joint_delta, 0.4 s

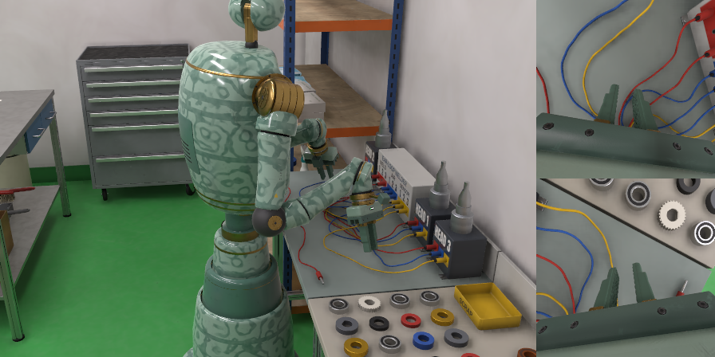R joints -13 14 2 130 48 -146 118, 269 -373 89, 3 -41 -91, -88 -45 17, 22. L joints 5 6 -34 120 33 -131 120, 365 129 90, 35 15 -92, 66 -74 13, 22. Torso joints 393. Base. Camera -472 -1634 908, 30 87 -39, 94 -33 0

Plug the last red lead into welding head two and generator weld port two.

R401428503552413538626500 L390517623567487454572500 B500500500
